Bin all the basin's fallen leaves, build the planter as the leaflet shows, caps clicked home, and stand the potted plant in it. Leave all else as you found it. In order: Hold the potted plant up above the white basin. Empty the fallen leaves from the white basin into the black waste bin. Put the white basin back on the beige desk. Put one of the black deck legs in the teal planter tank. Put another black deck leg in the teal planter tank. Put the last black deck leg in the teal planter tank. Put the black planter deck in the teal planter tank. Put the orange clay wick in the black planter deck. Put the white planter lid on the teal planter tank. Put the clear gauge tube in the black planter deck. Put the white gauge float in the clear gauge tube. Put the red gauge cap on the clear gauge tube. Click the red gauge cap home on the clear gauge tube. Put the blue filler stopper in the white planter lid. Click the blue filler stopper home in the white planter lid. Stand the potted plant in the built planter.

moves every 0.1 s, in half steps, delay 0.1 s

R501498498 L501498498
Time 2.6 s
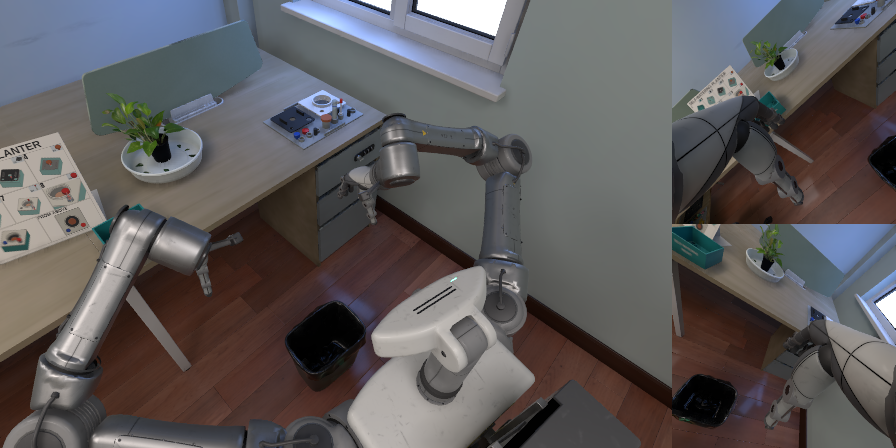C549 R518673419500600500442500581104t509490633i525612635m507613635r489613631e608646435 L430669367500600500558500419104t509510633i525388635m506387635r489387631e401657282

R493504493501504503500
R480512482503508507500
R467522474503514509500
R458526465505518511500
R459524468505516511500
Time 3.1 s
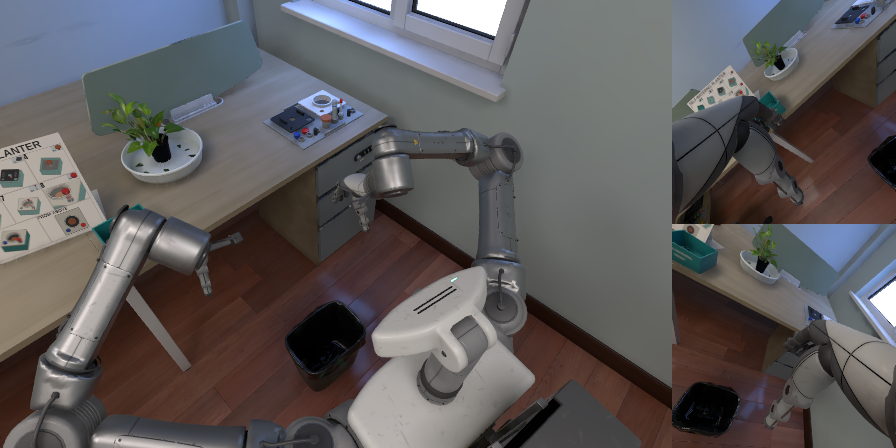C549 R512677416495600502448496586104t509490633i525612635m507613635r489613631e603646435 L430669367500600500558500419104t509510633i525388635m506387635r489387631e401657282

R469518475504512508500e454490501
R485510486501506506500e479488496
R497502493501502503500
hold
hold
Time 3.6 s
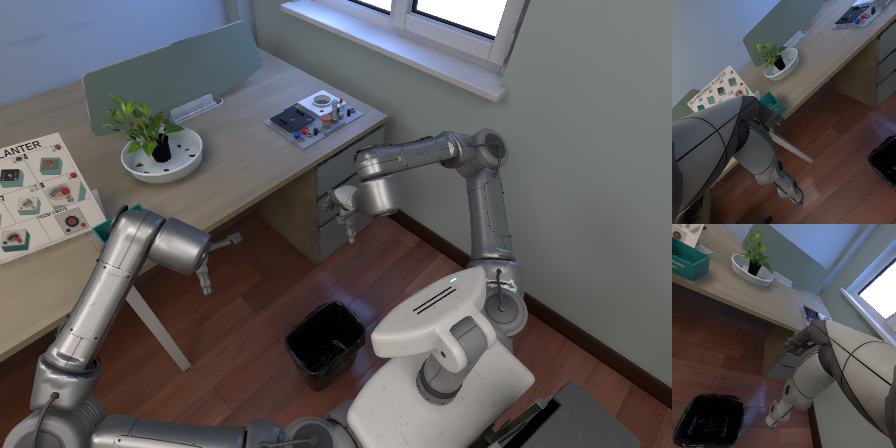C549 R506680411490599505455491589104t509490633i525612635m507613635r489613631e593643435 L430669366500600500558500419104t509510633i525388635m506387635r489387631e401657282

hold
hold
hold
R504498498
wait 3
R501492498e499496502 L503492499e501496503
R501478498e499484502 L503480499e501482503
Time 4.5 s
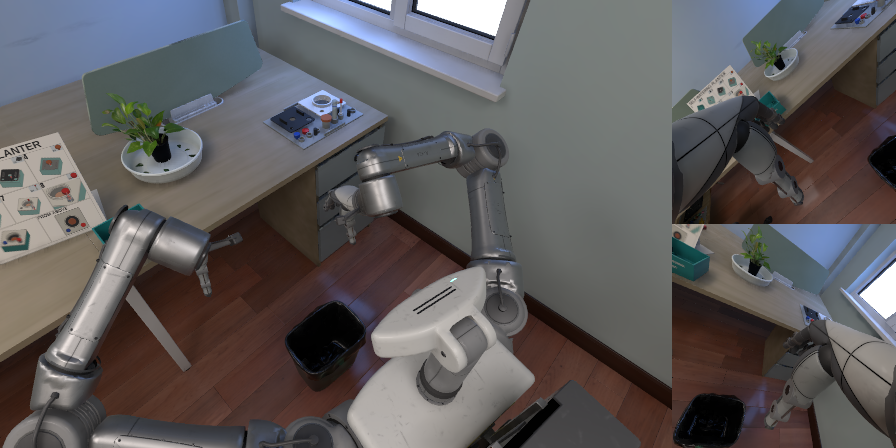C549 R507680411490599505455491589104t509490633i525612635m507613635r489613631e593643435 L430669366500600500558500419104t509510633i525388635m506387635r489387631e401657282

R503462499e499468502 L503462499e501468503
R503450499e500458500 L502450497e499458504
R503446499e500454500 L504444498e501454506
R501450498e500456500 L503450499e499456504
R501458498e499460502 L502458501e499460502
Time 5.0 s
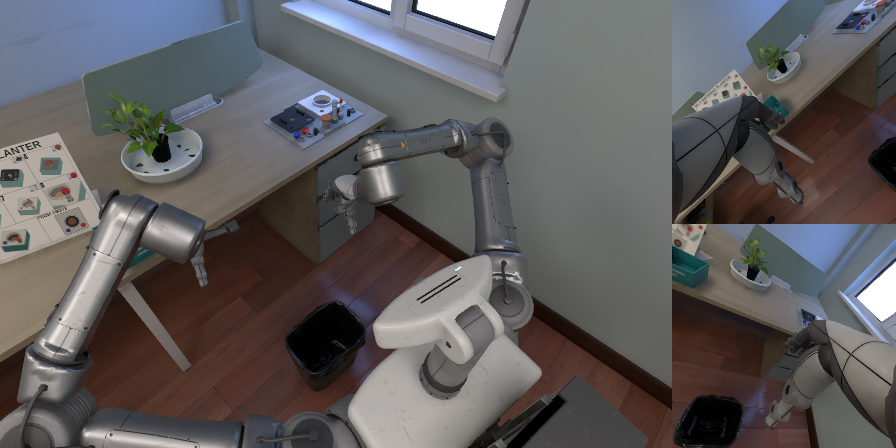C549 R506670411490599505455491589104t509490633i525612635m507613635r489613631e593634435 L430659366500600500558500419104t509510633i525388635m506387635r489387631e401648283

R501472498e498468503 L501472498e498468499
L501488498
hold
hold
hold
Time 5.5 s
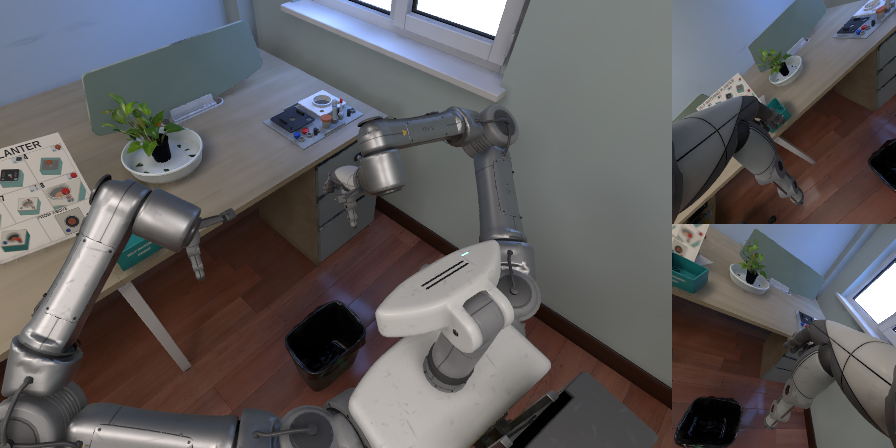C549 R506665411491599505455492589104t509490633i525612635m507613635r489613631e593627435 L430654366500600500558500419104t509510633i525388635m506387635r489387631e401642282

hold
B500499501
B500495503
B500489507
B499482511
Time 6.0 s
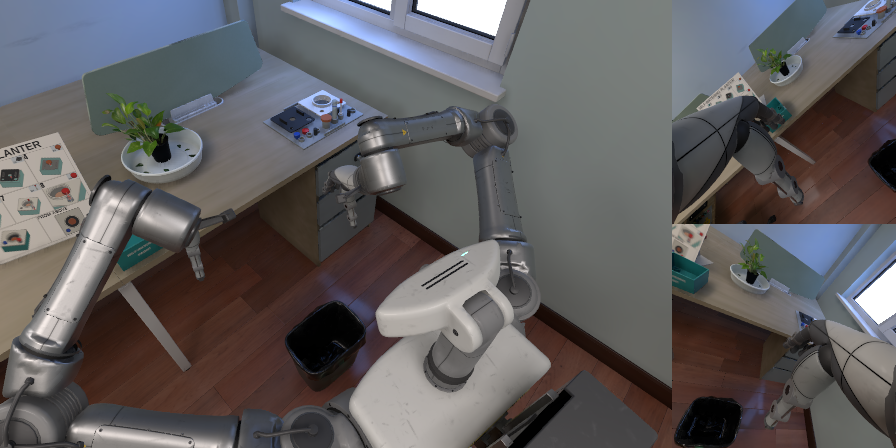C549 R506664412491599505455491589104t509490633i525612635m507613635r489613631e593627436 L430654366500600500559500419104t509510633i525388635m506387635r489387631e402642282

B499475516
B499468520
B500462524
B500457527
B500451530
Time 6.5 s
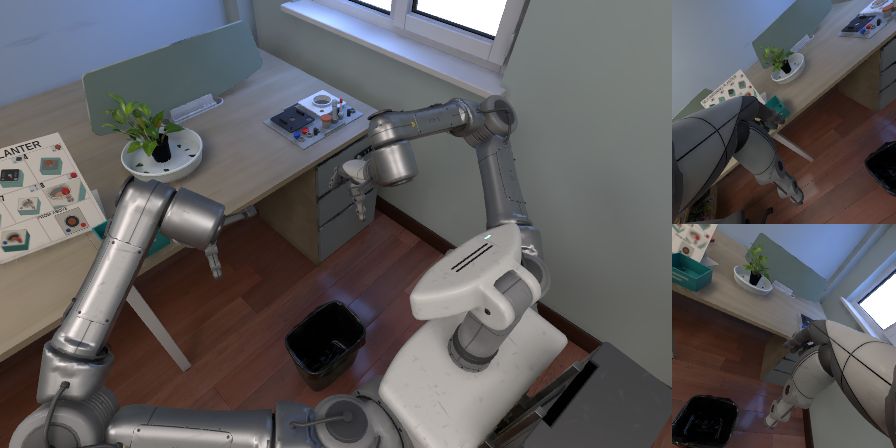C549 R512664417490599504449491585104t509490633i525612635m507613635r489613631e596627446 L439653367500600500564500423104t509510633i525388635m506387635r489387631e414642281

B499446534
B499441537
B500437539
B500434541
B501430544
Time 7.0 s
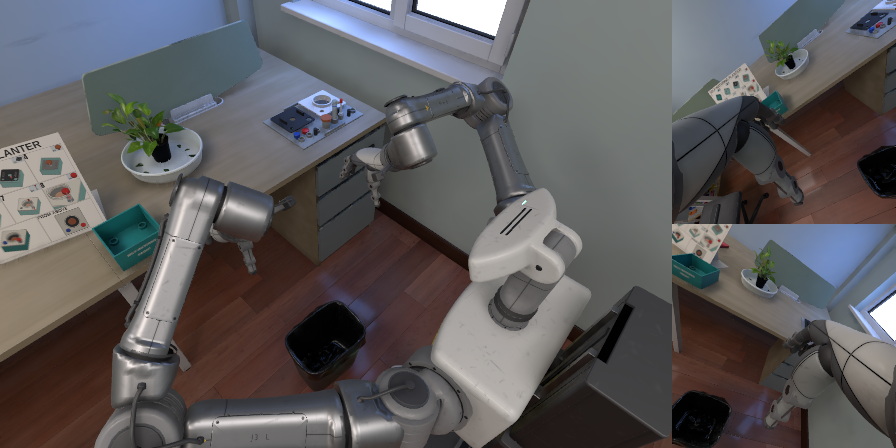C549 R520664428490599503438491578104t509490633i525612635m507613635r489613631e600627467 L455653369500600500574500432104t509510633i525388635m506387635r489387631e440642280

B501428546
B500427547
B500425547
B500425547
B501425547
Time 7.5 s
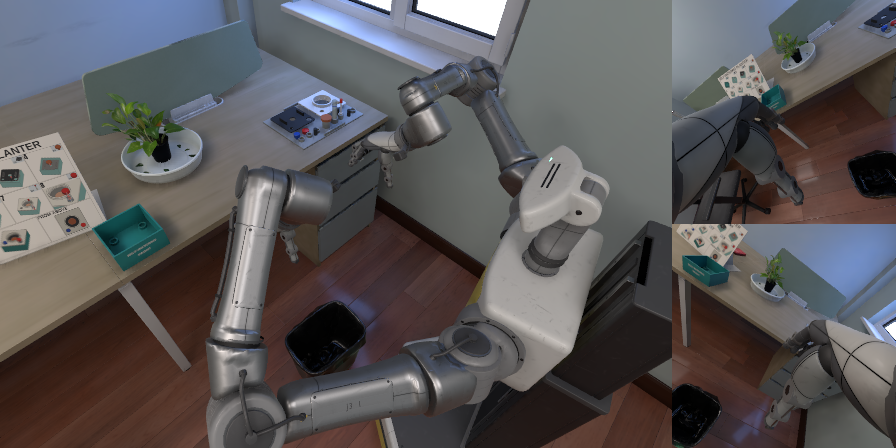C549 R528664444489599501426491566104t509490633i525612635m507613635r489613631e600627496 L474653374500600500584500446104t509510633i525388635m506387635r489387631e474642285

B500426547
B500427546
B500429544
B501432543
B500435541
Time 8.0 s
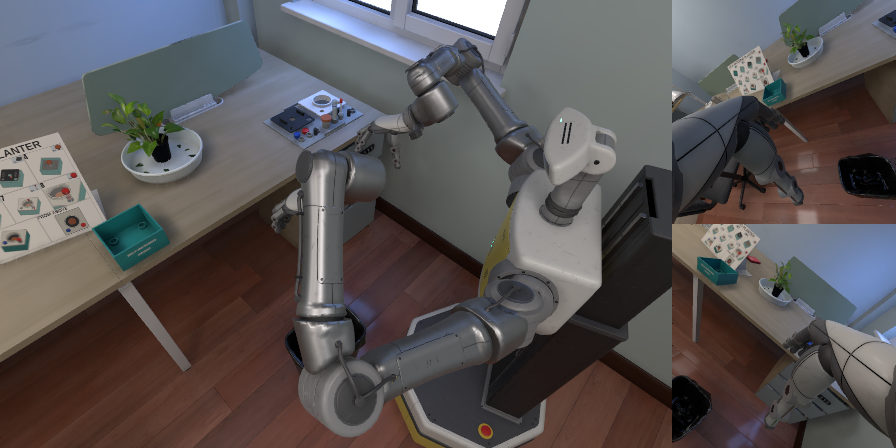C549 R533664461489599499416491553104t509490633i525612635m507613635r489613631e595627524 L491653384500600500592500461104t509510633i525388635m506387635r489387631e507642295

B500439539
B500443536
B500448533
B499453529
B499459525
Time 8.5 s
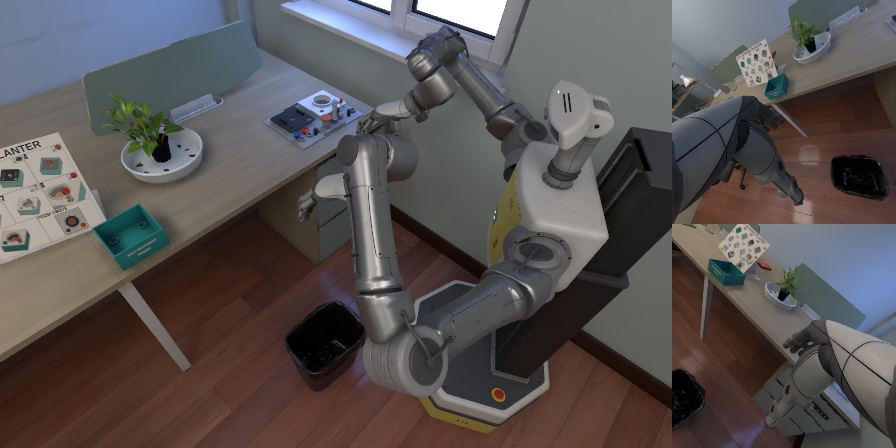C549 R535665476490599498409492541104t509490633i525612635m507613635r489613631e588627547 L504653393500600500596500473104t509510633i525388635m506387635r489387631e532642307

B499465522
B500472518
B500478514
B500484510
B499491506
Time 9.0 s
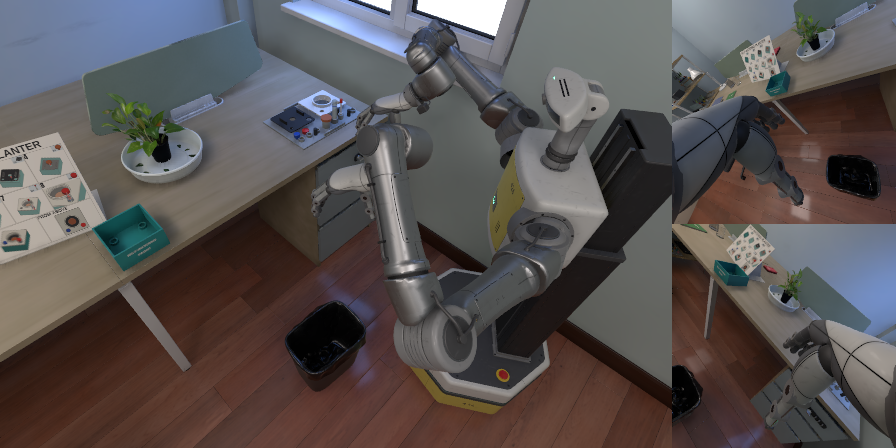C549 R535665483490599497407492535104t509490633i525612635m507613635r489613631e583627559 L510653398500600500598500480104t509510633i525388635m506387635r489387631e546642316

hold
hold
hold
hold
hold
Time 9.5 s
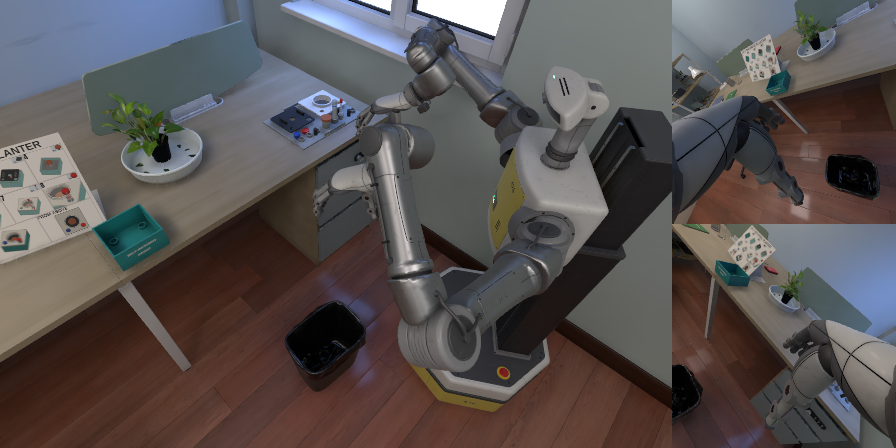C549 R535664483490599497406491534104t509490633i525612635m507613635r489613631e582627560 L511653398500600500598500481104t509510633i525388635m506387635r489387631e547642317

hold
hold
hold
B501499500
B506496499
B514491497
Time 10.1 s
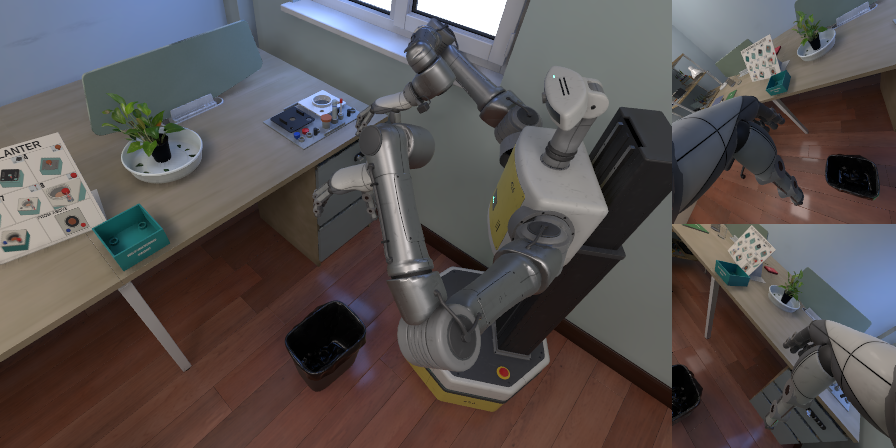C549 R535664483490599497406491534104t509490633i525612635m507613635r489613631e582627560 L511653398500600500598500481104t509510633i525388635m506387635r489387631e547642317

B522485495
B530480494
B537476493
B542472491
B547468490
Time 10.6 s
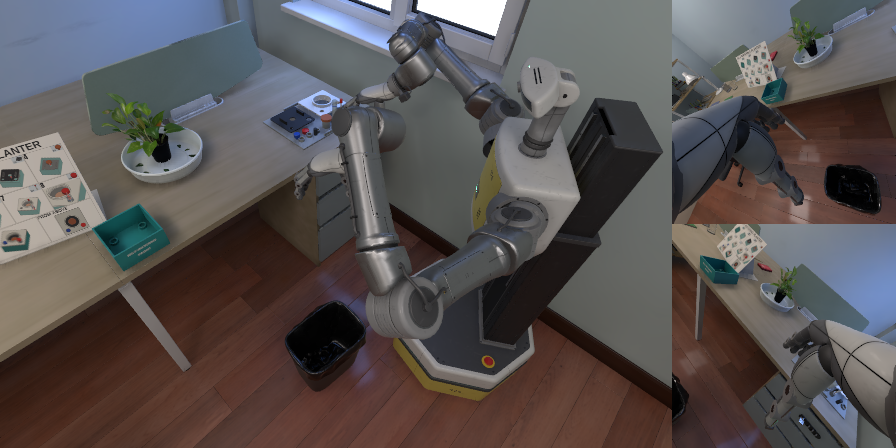C549 R524665498490599497407491536104t509490633i525612635m507613635r489613631e574628572 L497653414500600500598500478104t509510633i525388635m506387635r489387631e534642330

B552465489
B556463489
B557461488
B558460488
B559460488
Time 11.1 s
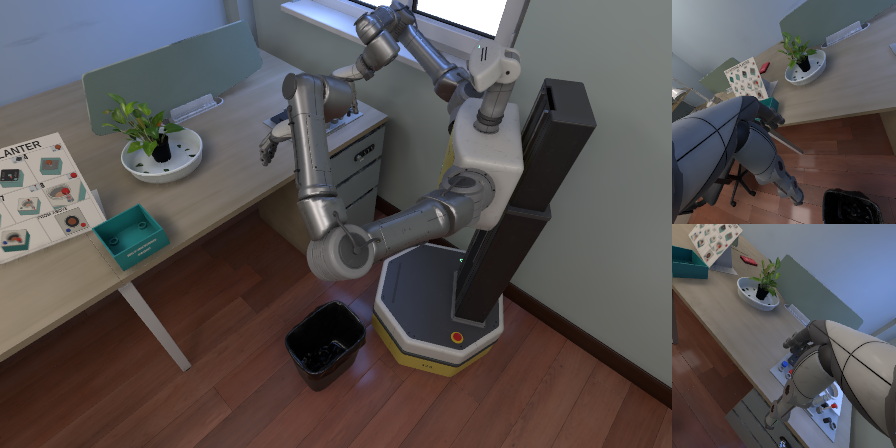C549 R503665528490599498409492540104t509490633i525612635m507613635r489613631e556627599 L473654445500600500597500474104t509510633i525388635m506387635r489387631e508642358

B557462488
B555463488
B552465489
B548468490
B543471491
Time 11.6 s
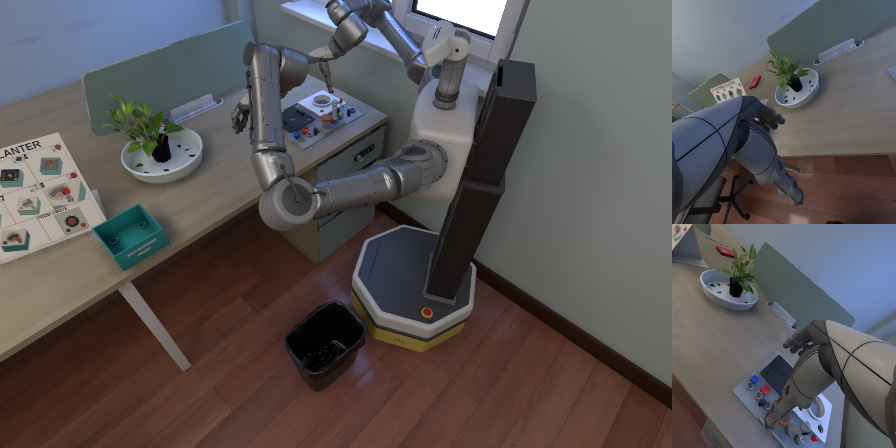C549 R483665559490599498410492544104t509490633i525612635m507613635r489613631e539627628 L449653478500600500596500470104t509510633i525388635m506387635r489387631e480642390

B536476493
B530480494
B523485495
B515490497
B507495499
